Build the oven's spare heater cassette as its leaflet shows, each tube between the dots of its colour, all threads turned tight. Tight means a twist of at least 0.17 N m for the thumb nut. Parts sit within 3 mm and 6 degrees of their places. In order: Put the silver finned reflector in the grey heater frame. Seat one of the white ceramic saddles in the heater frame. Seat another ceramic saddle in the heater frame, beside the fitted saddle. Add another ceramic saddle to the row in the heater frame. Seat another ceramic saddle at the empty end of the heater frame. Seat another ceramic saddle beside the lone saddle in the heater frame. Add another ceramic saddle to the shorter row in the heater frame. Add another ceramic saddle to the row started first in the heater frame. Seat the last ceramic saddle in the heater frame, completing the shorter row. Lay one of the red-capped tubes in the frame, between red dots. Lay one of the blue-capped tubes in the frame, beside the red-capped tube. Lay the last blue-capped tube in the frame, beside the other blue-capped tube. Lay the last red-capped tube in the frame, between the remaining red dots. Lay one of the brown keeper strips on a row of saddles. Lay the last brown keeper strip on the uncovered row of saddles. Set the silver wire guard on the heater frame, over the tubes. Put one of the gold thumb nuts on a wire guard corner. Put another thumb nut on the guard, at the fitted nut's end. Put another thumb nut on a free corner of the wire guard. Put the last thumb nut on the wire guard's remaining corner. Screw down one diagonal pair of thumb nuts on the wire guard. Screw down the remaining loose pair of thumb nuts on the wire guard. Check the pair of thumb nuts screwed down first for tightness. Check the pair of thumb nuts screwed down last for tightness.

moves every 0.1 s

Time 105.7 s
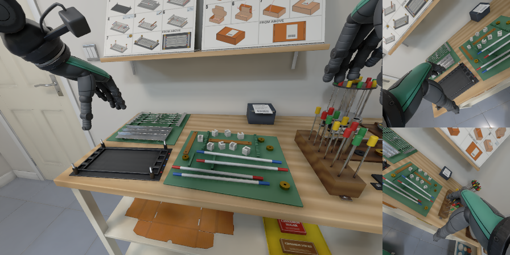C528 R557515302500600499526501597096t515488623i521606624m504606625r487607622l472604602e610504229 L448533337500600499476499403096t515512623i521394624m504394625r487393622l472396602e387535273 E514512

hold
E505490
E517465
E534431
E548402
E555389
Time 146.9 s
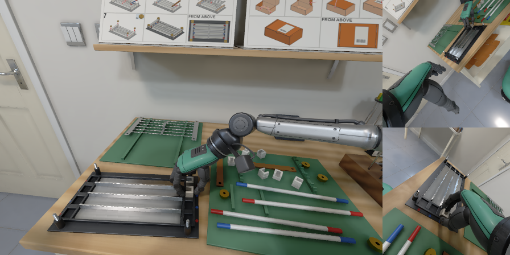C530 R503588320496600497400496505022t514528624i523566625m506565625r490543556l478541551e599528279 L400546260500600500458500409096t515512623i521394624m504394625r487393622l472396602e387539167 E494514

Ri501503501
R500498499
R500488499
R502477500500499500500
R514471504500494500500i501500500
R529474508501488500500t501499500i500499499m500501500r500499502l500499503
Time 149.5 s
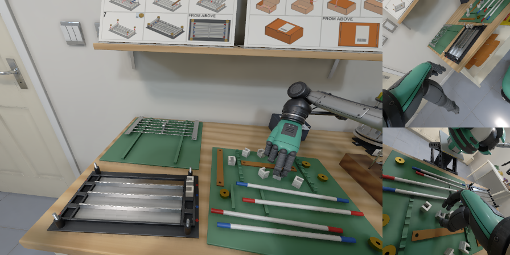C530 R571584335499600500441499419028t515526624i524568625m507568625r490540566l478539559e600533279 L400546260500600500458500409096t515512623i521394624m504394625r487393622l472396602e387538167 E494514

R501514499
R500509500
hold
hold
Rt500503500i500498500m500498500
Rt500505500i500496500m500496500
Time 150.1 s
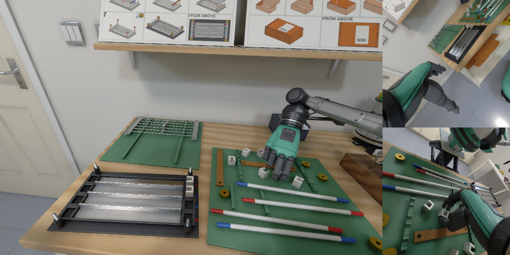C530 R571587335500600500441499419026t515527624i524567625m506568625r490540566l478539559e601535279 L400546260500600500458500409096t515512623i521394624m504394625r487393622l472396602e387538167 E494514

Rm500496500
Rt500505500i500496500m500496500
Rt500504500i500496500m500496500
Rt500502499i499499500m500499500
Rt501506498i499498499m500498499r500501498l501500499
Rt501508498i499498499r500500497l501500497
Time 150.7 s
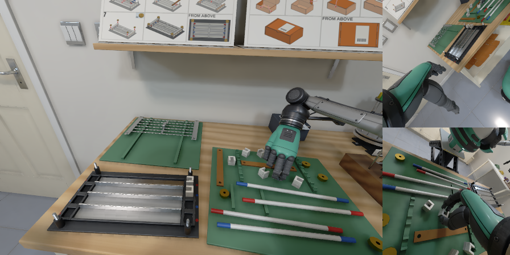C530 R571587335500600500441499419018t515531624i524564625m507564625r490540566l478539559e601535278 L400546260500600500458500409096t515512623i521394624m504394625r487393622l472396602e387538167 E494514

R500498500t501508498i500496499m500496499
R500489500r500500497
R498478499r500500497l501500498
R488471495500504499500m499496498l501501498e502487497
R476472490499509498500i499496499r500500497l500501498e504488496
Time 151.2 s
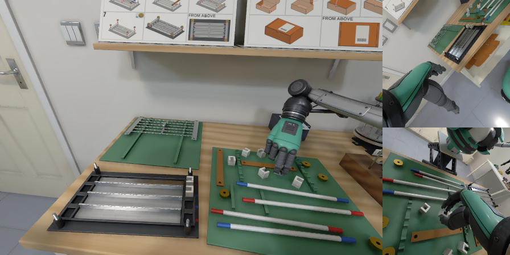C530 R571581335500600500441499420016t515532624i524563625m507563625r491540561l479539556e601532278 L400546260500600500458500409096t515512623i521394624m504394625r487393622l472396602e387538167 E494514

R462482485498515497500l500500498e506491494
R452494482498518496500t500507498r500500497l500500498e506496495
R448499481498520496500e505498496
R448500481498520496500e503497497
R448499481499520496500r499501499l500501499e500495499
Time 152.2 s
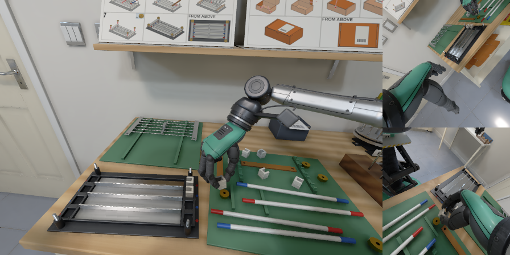C530 R522575318512599490405508471016t515532624i524563625m506563625r490541557l478541552e599525278 L400546260500600500458500409096t515512623i521394624m504394625r487393622l472396602e387538167 E494514

R452507483499520496500r500502499
R459512486499519496500e484491508
R475518491499515497500e489493505
R489519496500510498500
R498514500501506499500
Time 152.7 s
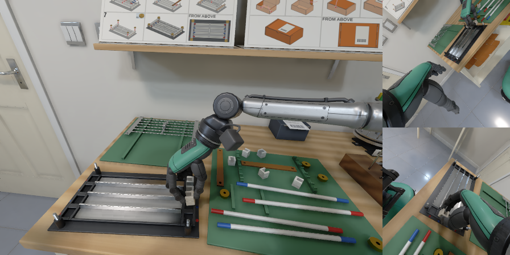C530 R503581311514597483401515502016t515532624i524563625m506563625r490543556l478542551e593522282 L400546260500600500458500409096t515512623i521394624m504394625r487393622l472396602e387538167 E494514

hold
R501502500
R500501500
hold
hold
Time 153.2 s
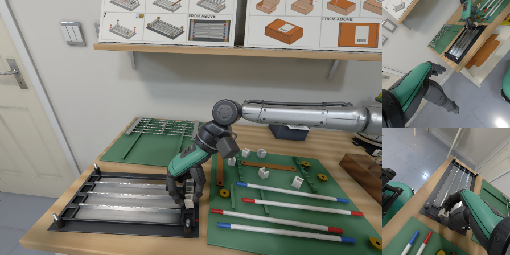C530 R503583311514598483401515504016t515532624i524563625m506563625r490543556l478542551e593522282 L400546260500600500458500409096t515512623i521394624m504394625r487393622l472396602e387539167 E494514

hold
R500499502499500501500
R500499503498500502500
R500500503498500502500
R500502501
R500504500
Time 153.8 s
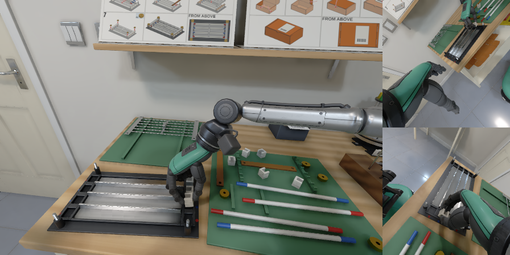C530 R502583312512597481401513504016t515532624i524563625m506563625r490543556l478542551e593524282 L400546260500600500458500409096t515512623i521394624m504394625r487393622l472396602e387539167 E494514

R500504500
R498503502
R497502503
R498502501503500503500
R501502499506500506500
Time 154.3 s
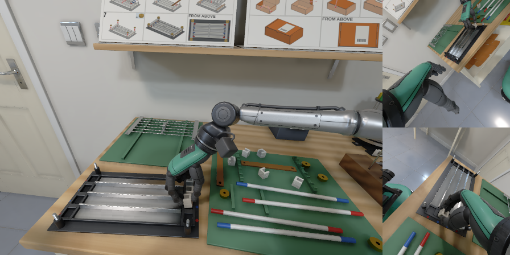C530 R502585313511598482401512504016t515531624i524563625m506563625r490543556l478542551e593525282 L400546260500600500458500409096t515512623i521394624m504394625r487393622l472396602e387539167 E494514

R503503497508501507500
R503504497508501508500
R503504496508500508500
R503504496508500508500
hold
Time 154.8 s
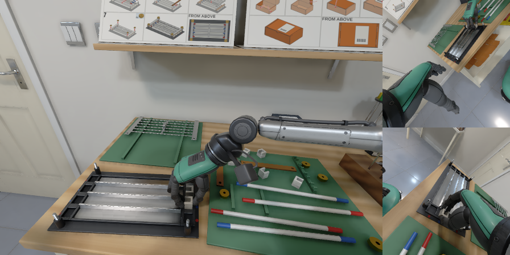C530 R503587312497600497400498505016t515531624i524562625m506563625r490543556l478542551e602528277 L400546260500600500458500409096t515512623i521394624m504394625r487393622l472396602e387539167 E494514

R500502499500500500500t499506499m500498500e501497499
Rt500502500i500499500m500499500
R500501500t500499500i500501500m500501500
Rt500499500i500502500
Rt500498500i500503500m500502500
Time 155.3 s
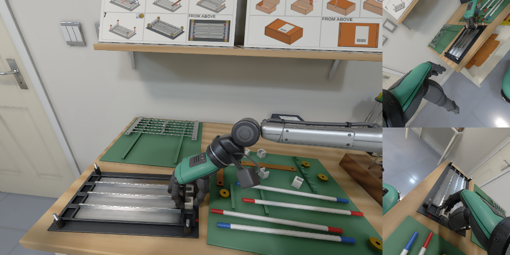C530 R503587312497600497400497506019t514529624i523563625m506564625r490543556l478542551e602527277 L400546260500600500458500409096t515512623i521394624m504394625r487393622l472396602e387539167 E494514

Rm500502500
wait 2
Ri501502501
hold
Ri501502500
Ri500501500
hold
R500498499i500501500
R500489500
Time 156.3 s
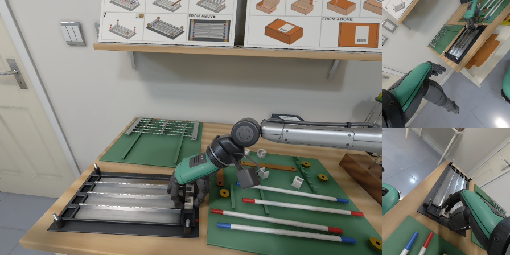C530 R503587312497600497400498505022t514528624i524566625m506565625r490543556l478542551e602527277 L400546260500600500458500409096t515512623i521394624m504394625r487393622l472396602e387538167 E494514

R502479501
R511472505501498500500r500499501l500499501
R522473510501495500500t501499500m500501500r500499502l500500503
R535483517500493500500r500498506l500499504e513501489
R544494521500492500500t501498500i500501500m500502500r500499504l501497504
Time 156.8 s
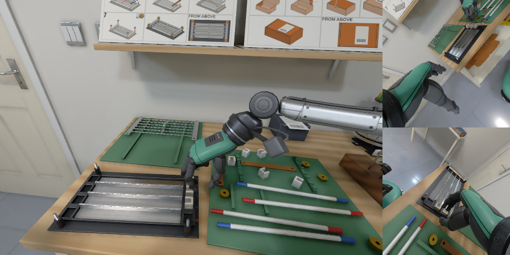C530 R514576317497600498400497498024t515528624i524566625m506566625r490541560l478541554e606526273 L400546260500600500458500409096t515512623i521394624m504394625r487393622l472396602e387538167 E494514

R548499522501491500500r500498504l501498505
R548500522501490500500r500498503
R548499523501490500500r500499503e506506495
R548500523500491500500t500499500i500501500l500500502e504502496
R548500523501491500500r500500502
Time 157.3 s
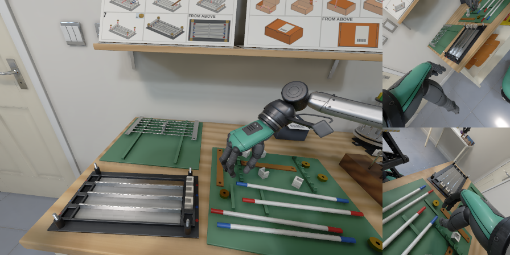C530 R539576328497600499402497482026t515526624i524568625m506567625r490540564l479539559e611530269 L400546260500600500458500409096t515512623i521394624m504394625r487393622l472396602e387539167 E494514

R547500523501490499500m500501500r500500502
R547500523501490499500
R543501521501491499500r500501501
R531508515501492500500
R516513508501492499500e494502506
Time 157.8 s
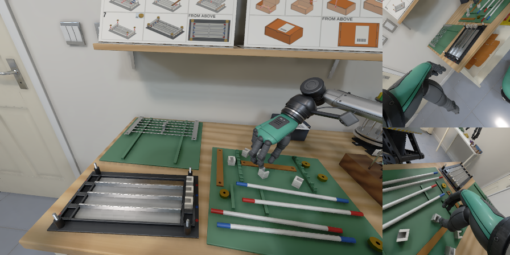C530 R560578337497600501406497466028t515526624i524568625m506568625r490540566l479539560e609532271 L400546260500600500458500409096t515512623i521394624m504394625r487393622l472396602e387539167 E494514

R505511503e496499503
R501504501
hold
R500500499500500500500
R500500500
hold
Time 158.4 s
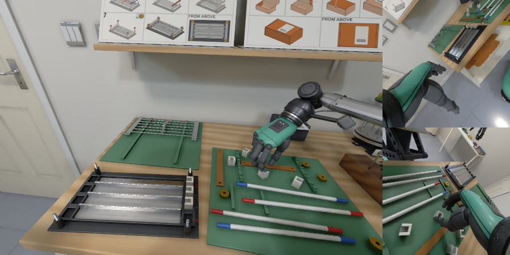C530 R560581338498600501407498464028t515526624i524568625m506568625r490540566l479539560e608532272 L400546260500600500458500409096t515512623i521394624m504394625r487393622l472396602e387539167 E494514

hold
hold
R500506499
R500512498499500499500
R500515499
R500514500
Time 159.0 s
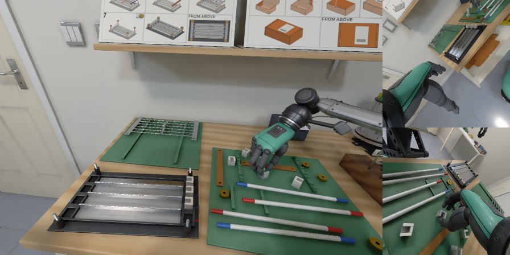C530 R560585337499600500407499464028t515526624i524568625m506568625r490540566l479539560e608533272 L400546260500600500458500409096t515512623i521394624m504394625r487393622l472396602e387539167 E494514

R500509500
hold
hold
Rt500505500i500496500m500496500
hold
Rt500505500i500496500
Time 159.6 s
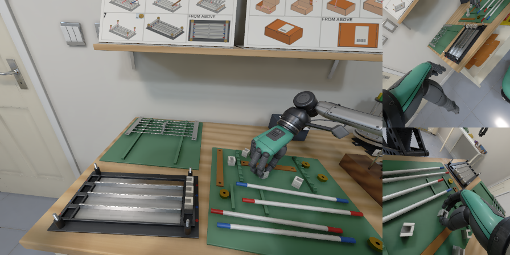C530 R560587337499600500407499464020t515530624i524565625m506565625r490540566l479539560e608534272 L400546260500600500458500409096t515512623i521394624m504394625r487393622l472396602e387539167 E494514

Rt500505500i500496500m500496500
Rt500503500i500496500m500496500
Rt500501500i499500500m500501500
Rt500505498i499499499m500500499r500500499l500500499
Rt501509497i499497499m500498499r500500497l501500497
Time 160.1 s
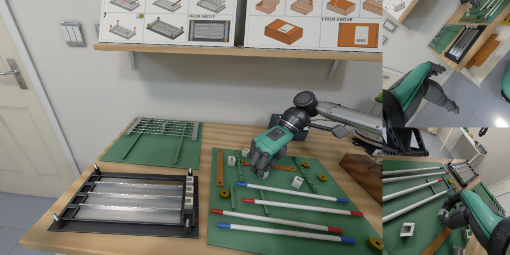C530 R560587337499600500407499464016t515533624i523563625m506564625r490540566l479539559e608534272 L400546260500600500458500409096t515512623i521394624m504394625r487393622l472396602e387539167 E494514

R500493500t501508498
R500482499t501506498r500500497
R492473499501501500500i500495499m500497499r500500497l501500497
R477472498501502501500m500496499
R461478497501503501500r500500497e493489505
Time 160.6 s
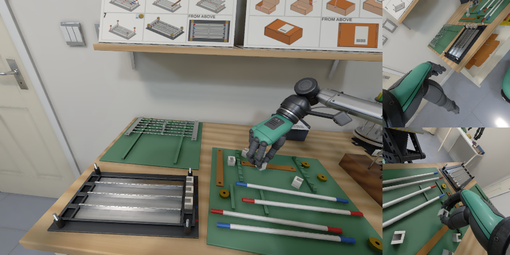C530 R554577337498600501406498465014t515533624i524562625m506562625r491540561l480539555e608532272 L400546260500600500458500409096t515512623i521394624m504394625r487393622l472396602e387539168 E494514

R450489496501504502500m500497499r499500497l500500498e491491507
R444497496501505502500e488495510
R442500496501505502500e486497511
R442500496502505502500t500507498i499497499r500501498l500501498
R442500495502505502500
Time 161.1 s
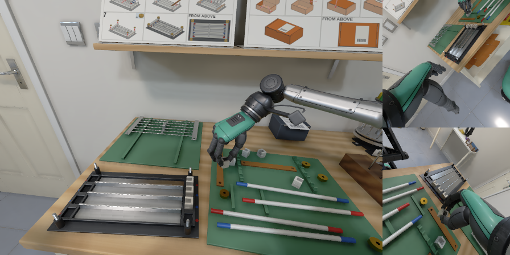C530 R528575336496600503404497472014t515533624i524562625m506562625r490540558l479540553e601529278 L400546260500600500458500409096t515512623i521394624m504394625r487393622l472396602e387538167 E494514

R442500495502505503500e479497514
R442500496502505503500e477497514
R442500496502505503500r500502499l500501499e473495515
R442501496501505502500e470497515
R442499497502505502500e467495514
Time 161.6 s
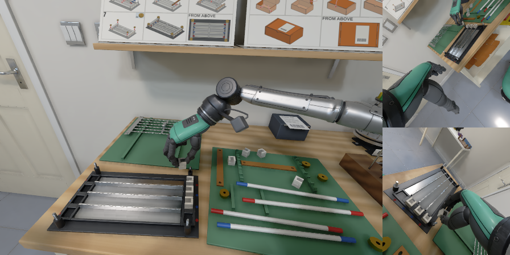C530 R495575334492600506402494481014t515533624i523562625m506562625r490542556l478541551e588527285 L400546260500600500458500409096t515512623i521394624m504394625r487393622l472396602e387538167 E494514

R442499496502505503500e465495513
R442500496502505503500e463494511
R442501496502505503500e461494509
R442499497502505502500
R442500497502505502500
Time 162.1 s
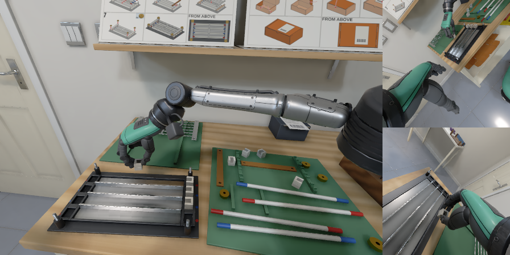C530 R465575333489599509401490489014t515533624i523562625m506562625r490542556l478541551e568524291 L400546260500600500458500409096t515512623i521394624m504394625r487393622l472396602e387539167 E494514

R442500496502505503500
R442500496503505503500e452498500
R444502497503506503500e452499497
R449507498503506503500e455503495
R462514498502506503500e470510496
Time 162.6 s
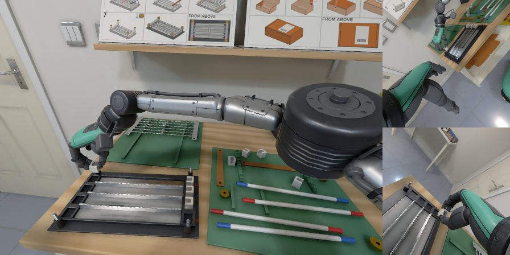C530 R437577331486598514401486498014t515533624i523562625m506562625r490542556l478541551e544524291 L400546260500600500458500409096t515512623i521394624m504394625r487393622l472396602e387539167 E494514

R481519499502506503500e487512500
R495519501502505503500
R501510501
R501504500501501501500
R500501500
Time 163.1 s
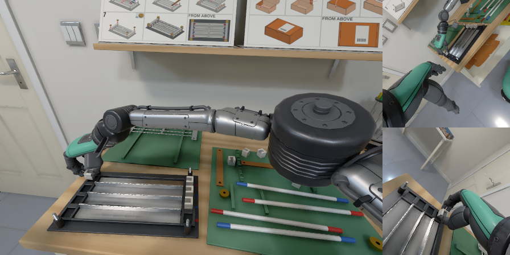C530 R434583331484597516401483503014t515533624i523562625m506562625r490542556l478541551e541528291 L400546260500600500458500409096t515512623i521394624m504394625r487393622l472396602e387539167 E494514

R500500501500501500500
R500500501
hold
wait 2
R501501500500500501500
R502502501500500502500
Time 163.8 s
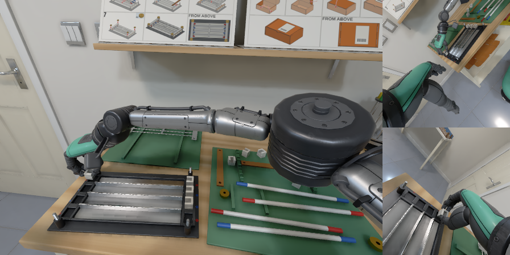C530 R434583332484597516402483504014t515533624i523562625m506562625r490542556l478541551e541528291 L400546260500600500458500409096t515512623i521394624m504394625r487393622l472396602e387538167 E494514

R502503501
R501503500
R502503497
R503502496500500499500
R502501499497500497500
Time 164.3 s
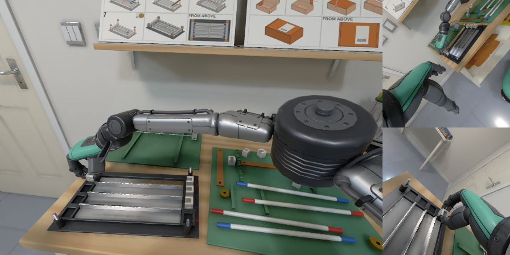C530 R435585331483597516402482504014t515534624i523562625m506562625r490542556l478541551e543528291 L400546260500600500458500409096t515512623i521394624m504394625r487393622l472396602e387538167 E494514

R499501501494500494500
R498503502492500493500e482513497
R497503502492500492500
R497504503491500492500e474516493
R497503503492500492500e471514491
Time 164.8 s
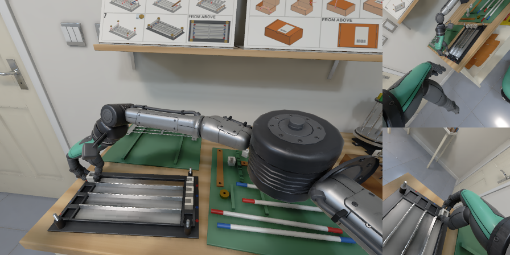C530 R434586332495600503400494506013t514534623i523562625m506563625r490542556l478541551e533534290 L400546260500600500458500409096t515512623i521394624m504394625r487393622l472396602e387539167 E494514

R498503502
R499500500500500500500r499501500l500501500
Rt501503499i500498499m500499499r500500501l500500501
Rt501498500i500502500m500502500r500499503l501499503
Rt500494501i500504500m500504501r500498508l501498507
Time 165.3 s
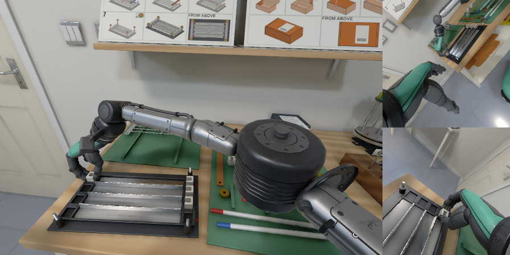C530 R434587332497600500400497506015t515533623i524563625m506563624r490542557l478541552e529536288 L400546260500600500458500409096t515512623i521394624m504394625r487393622l472396602e386538167 E494514

Rt500493501r500499505l500498505
Rt500494501l500499503
Rt500497500r500500502l500500502
hold
Rt500501500
Rr500500502l500500502
